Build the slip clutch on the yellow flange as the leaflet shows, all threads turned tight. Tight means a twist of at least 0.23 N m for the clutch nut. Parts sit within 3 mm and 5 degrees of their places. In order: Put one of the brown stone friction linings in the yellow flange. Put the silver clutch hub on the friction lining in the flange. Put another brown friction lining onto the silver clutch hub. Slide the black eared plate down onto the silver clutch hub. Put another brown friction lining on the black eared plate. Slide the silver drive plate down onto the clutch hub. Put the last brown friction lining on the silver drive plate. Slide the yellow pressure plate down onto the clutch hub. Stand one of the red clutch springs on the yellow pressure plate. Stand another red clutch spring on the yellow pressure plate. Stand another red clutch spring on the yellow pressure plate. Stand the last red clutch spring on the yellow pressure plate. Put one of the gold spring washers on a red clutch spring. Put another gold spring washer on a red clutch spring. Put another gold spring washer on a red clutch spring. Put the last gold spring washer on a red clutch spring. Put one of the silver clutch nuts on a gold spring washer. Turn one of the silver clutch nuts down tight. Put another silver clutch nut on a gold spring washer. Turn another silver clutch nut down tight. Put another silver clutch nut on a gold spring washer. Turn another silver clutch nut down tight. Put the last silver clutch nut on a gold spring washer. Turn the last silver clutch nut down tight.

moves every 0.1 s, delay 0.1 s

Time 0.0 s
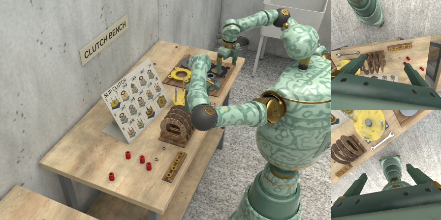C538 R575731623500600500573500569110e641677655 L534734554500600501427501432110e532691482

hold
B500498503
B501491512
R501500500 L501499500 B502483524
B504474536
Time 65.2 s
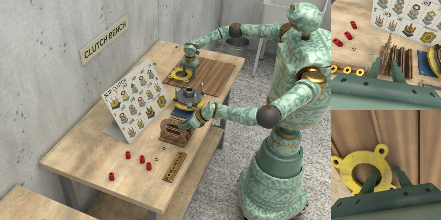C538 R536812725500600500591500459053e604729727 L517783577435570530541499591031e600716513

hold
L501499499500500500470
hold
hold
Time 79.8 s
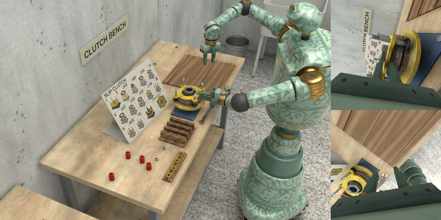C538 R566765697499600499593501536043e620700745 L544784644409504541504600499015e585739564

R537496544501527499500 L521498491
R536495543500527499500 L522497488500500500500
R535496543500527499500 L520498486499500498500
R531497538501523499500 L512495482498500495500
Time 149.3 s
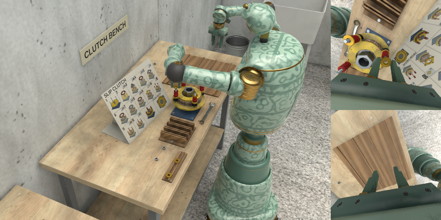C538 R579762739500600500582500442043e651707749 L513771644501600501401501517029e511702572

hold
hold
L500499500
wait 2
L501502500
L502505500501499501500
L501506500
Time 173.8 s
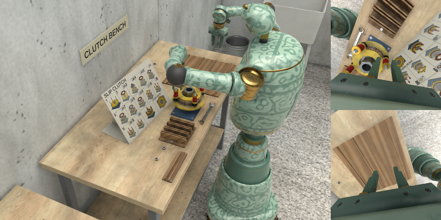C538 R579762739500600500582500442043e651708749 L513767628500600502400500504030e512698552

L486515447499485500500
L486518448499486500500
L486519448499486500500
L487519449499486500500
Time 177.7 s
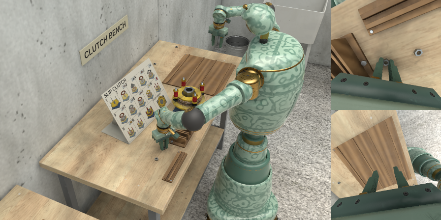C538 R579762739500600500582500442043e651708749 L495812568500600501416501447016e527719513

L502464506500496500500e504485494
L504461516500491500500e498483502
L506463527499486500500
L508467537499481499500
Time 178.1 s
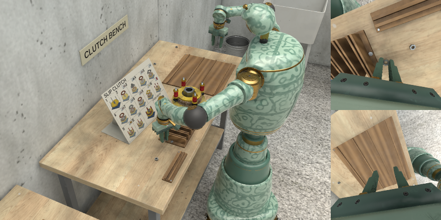C538 R579762739500600500582500442043e651708749 L497797573499600501421500439016e526713513

L509472544500477499500
L510474547501475500500
L511474548500474500500
L511474547500475500500
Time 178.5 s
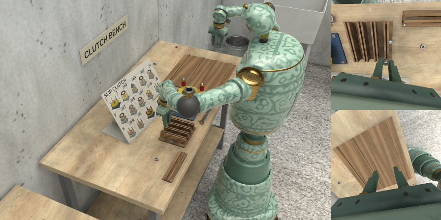C538 R579762739500600500582500442043e651708749 L501785591500600501445501416016e518706527

L511474547501475500500e487475540
Re500499499 L510474547501474500500
L510474547500474500500
L511476549501475500500
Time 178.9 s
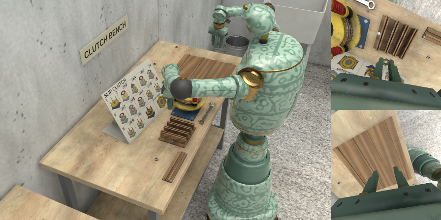C538 R579762739500600500582500442043e651708749 L506774611500600501480501402016e514695545

L512481549501475500500
L511488548501475500500
L510496546500477500500
L509501539501481500500
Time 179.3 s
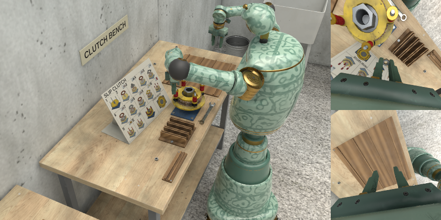C538 R579762739500600500582500442043e651708749 L511768632500600501517501401016e514688566

L507503529501486500500
L504505518501491500500
L502506509500496500500
L500504503
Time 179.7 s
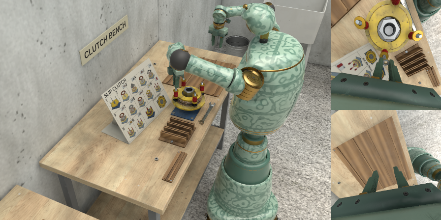C538 R579762739500600500582500442043e651708749 L514769643501600501534500406016e515688576

hold
hold
hold
hold
hold
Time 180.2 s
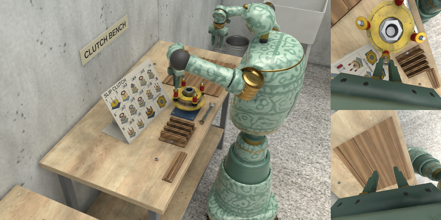C538 R579762739500600500582500442043e651708749 L514770644501600501534500406016e515688576

hold
L501500499
L501502499501499500500
L500503500
L500504500
L500505500
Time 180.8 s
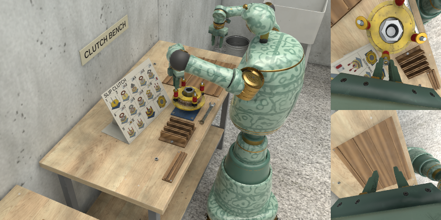C538 R579762739500600500582500442043e651708749 L514771644501600502535501406016e515689575

L500505499
L500505499
L501504500
L501503500
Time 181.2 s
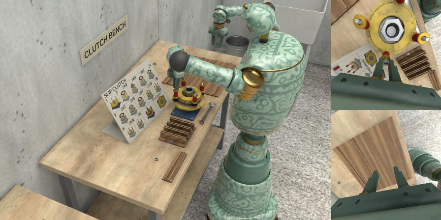C538 R579762739500600500582500442043e651708749 L514773644501600501535501406016e514691576

L500503500
hold
hold
L501500500500511500500
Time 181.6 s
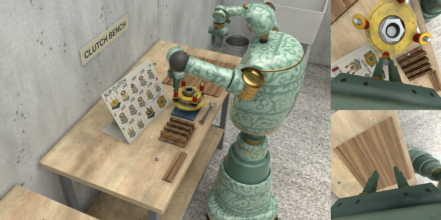C538 R579762739500600500582500442043e651708749 L514774644501600502535501406016e514691576

L501500500500523500500
L501500500500536500500
L501500500500547500500
L501500500500552500500
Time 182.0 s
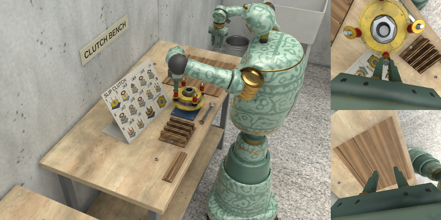C538 R579762739500600500582500442043e651708749 L514774644501600501486501401016e513696574

L501500500500553500500
L501500500500553500500
L501500500500553500500
L501500500500552500500
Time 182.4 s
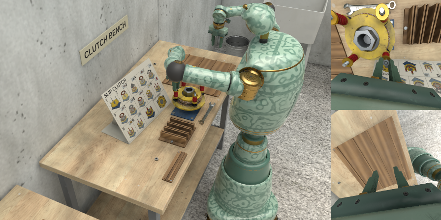C538 R579762739500600500582500442043e651708749 L513774644501600501421502439016e511703572

L501500499500553500500
L501500499500553500500
L501500499500553500500
L501500499500553500500
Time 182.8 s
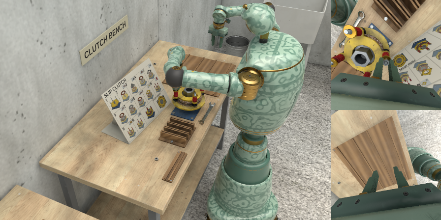C538 R579762739500600500582500442043e651708749 L513774643501600501401501512016e510710571

L501500499500552500500
L501500499500553500500
L501500499500553500500
L501500499500553500500
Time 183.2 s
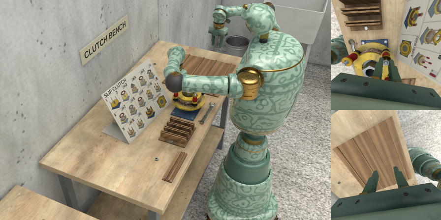C538 R579762739500600500582500442043e651708749 L513774643501600501438500578016e510716570

L501500499500553500500
L501500499500553500500
L501500499500553500500
L501500499500553500500
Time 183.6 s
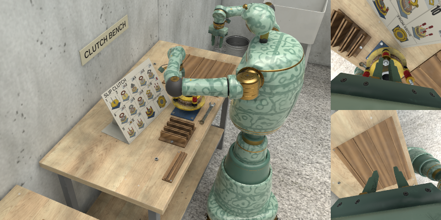C538 R579762739500600500582500442043e651708749 L513774643501600501510499600016e510722570

L501500499500553500500
L501500499500553500500
L501500499500553500500e504520501
L501500499500553500500
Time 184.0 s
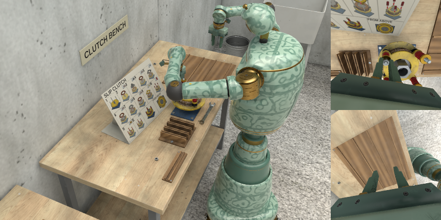C538 R579762739500600500582500442043e651708749 L513774643500600501577499564016e511729571

L501500499500551500500
L501500499500542500500
L501500499500531500510
L501500499500517500509
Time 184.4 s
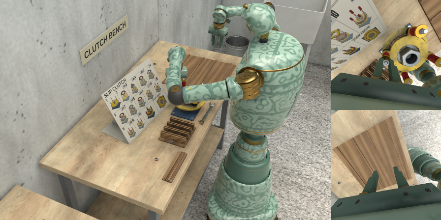C538 R579762739500600500582500442043e651707749 L513775643500600501600500507026e513734571

L501500500500504500500
L500500500500489500500
L500499500500476500500
L500499499500462500500
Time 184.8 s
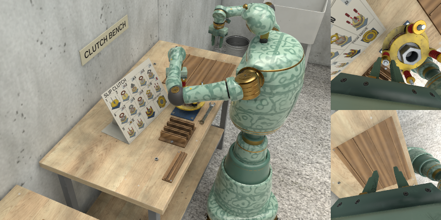C538 R579762739500600500582500442043e651707749 L513775643500600501598499519025e512733571

L501499499500451500500
L500499500500446500500
L500500500501445500500
L500500499501445500500
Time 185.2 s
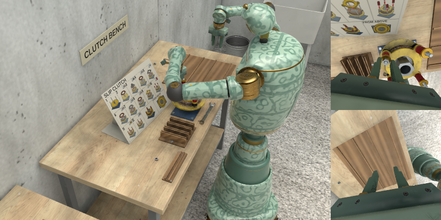C538 R579762739500600500582500442043e651707749 L513775643500600501559499581025e511726570

L500499499500445500500
L501499500500445500500
L501499500500445500500
L500499500500446500500
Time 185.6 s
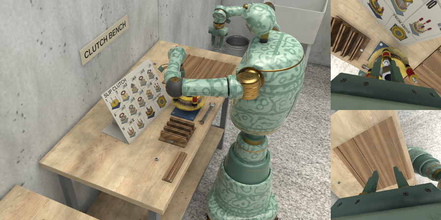C538 R579762739500600500582500442043e651707749 L513775643500600501483499598025e510719570

L500499500500445500500e499488499
L501499500501445500500
L501500499500446499500
L500499499500445499500
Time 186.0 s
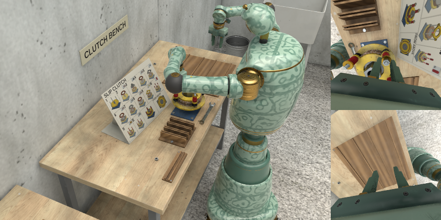C538 R579762739500600500582500442043e651708749 L513774643501600501417500556025e510714570

L500499500500445500500
L500499500500445500500
L500500500500445500500
L500500499500445500500
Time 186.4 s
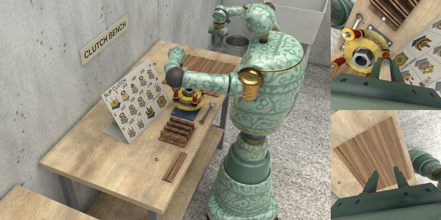C538 R579762739500600500582500442043e651708749 L513775643500600501402501479025e510707571

L501499499500445500500
L501499500501445500500
L500499500501445500500
L500499500500446500500
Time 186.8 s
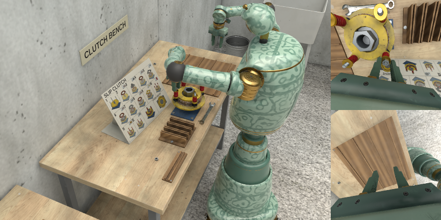C538 R579762739500600500582500442043e651708749 L514774643500600502448501414025e511700573

L500499500500446499500
L501499500500445500500
L501499499500446500500
L500499499500457500500
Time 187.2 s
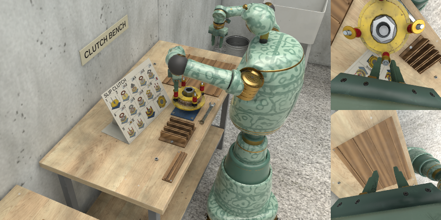C538 R579762739500600500582500442043e651708749 L514774643500600501524501403025e514693576

L500500500501468500500
L500500500500483500500
hold
hold
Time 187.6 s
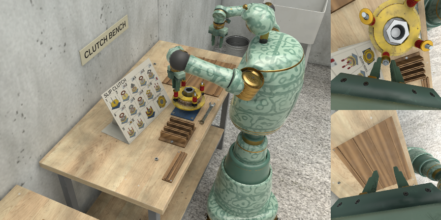C538 R579762739500600500582500442043e651708749 L514774644501600501552500415025e515690577

hold
L501500499500500500475
hold
hold
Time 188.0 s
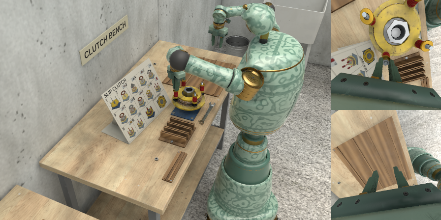C538 R579762739500600500582500442043e651708749 L514774644500600501552501415016e515690577

hold
L501500499500506500500
L501500499500517500500
L501500499500530500500
L501500499500544500500
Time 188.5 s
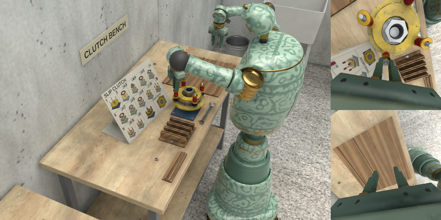C538 R579762739500600500582500442043e651708749 L514774644500600501537501407016e514692576

L501500499500553500500
L501500499500555500500
L501500499500555500500
L501500499500556500500
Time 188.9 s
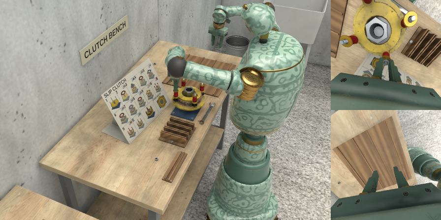C538 R579762739500600500582500442043e651708749 L513774644500600501464501407016e512699573

L501500499500555500500
L501500499500555500500
L501500499500555500500
L501500499500556500500
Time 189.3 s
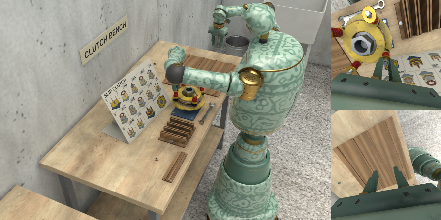C538 R579762739500600500582500442043e651708749 L513774644500600501408501461016e510707571

L501500499500555500500
L501500499500554500500
L501500499500555500500
L501500499500555500500
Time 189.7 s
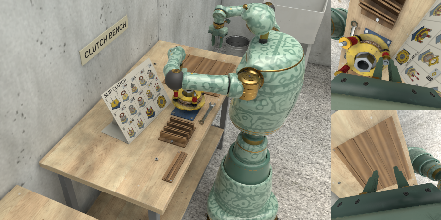C538 R579762739500600500582500442043e651708749 L513774643501600502408500540016e510713570

L501500499500555500500
L501500499500555500500
L501500499500555500500
L501500499500555501500
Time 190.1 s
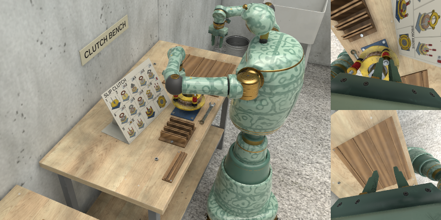C538 R579762739500600500582500442043e651708749 L513775643501600501466499594016e510720570

L501500499500554501500
L501500499500555500500
L501500499500555500500
L501500499500555500500
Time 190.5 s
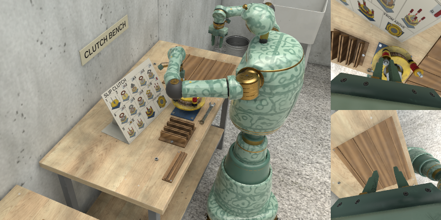C538 R579762739500600500582500442043e651708749 L513775643501600501544499590016e511726570

L501500499500555500500
L501500499500556500500e505520502
L501500499500549500500
L501500499500539500500
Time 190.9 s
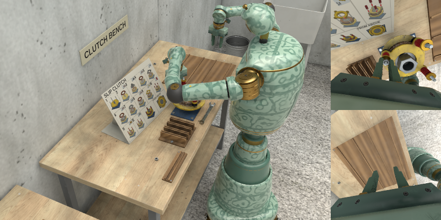C538 R579762739500600500582500442043e651707749 L513775643501600501595499531016e512733571

L501500499500524500510
L501500499500511500509
hold
hold
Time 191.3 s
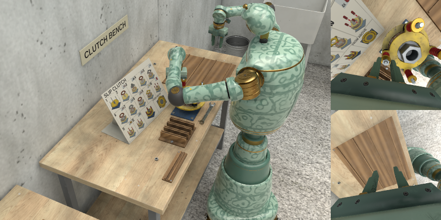C538 R579762739500600500582500442043e651708749 L513775643501600501600499502025e513735571

L500499500500494500500
L500499500500483500500
L500499500500469500500
L500499500500456500500
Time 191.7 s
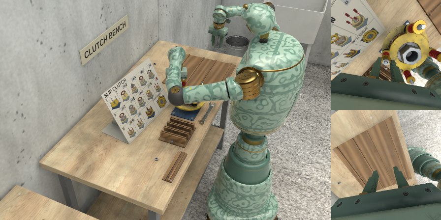C538 R579762739500600500582500442043e651708749 L513775643501600501598499519025e512732571

L501500499500448500500
L500500499500445500500
L500499500500445500500
L500499500500445500500
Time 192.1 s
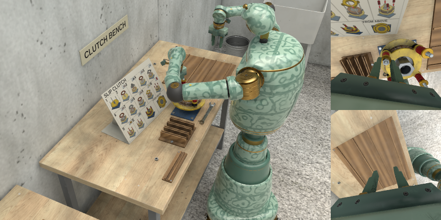C538 R579762739500600500582500442043e651708749 L513775643501600501559499581025e511725570

L500499500500445500500
L500499500500446500500
L501499500500445500500
L501499499500445500500
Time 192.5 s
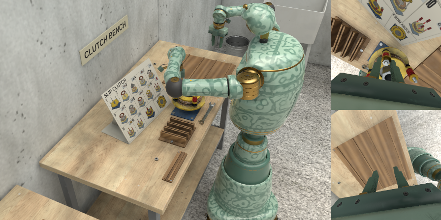C538 R579762739500600500582500442043e651708749 L513775643501600501483499599025e510719570

L501499499501445500500e499488499
L500500500501445500500
L500500500500445500500
L500499500500444500500
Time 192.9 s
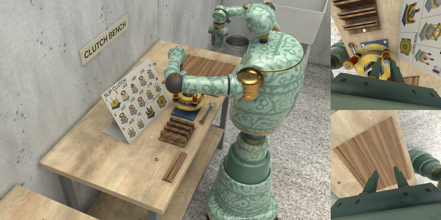C538 R579762739500600500582500442043e651708749 L513775643500600502417499556025e510713570

L501499500500444500500
L501499500500446499500
L500499500500446499500
L500499499500445500500
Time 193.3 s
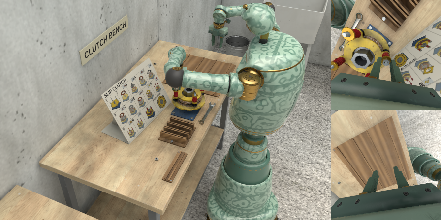C538 R579762739500600500582500442043e651708749 L514775643501600501402501479025e510706572

L500499499500445500500
L501499500501446500500
L500500500500446500500
L500500499500446500500
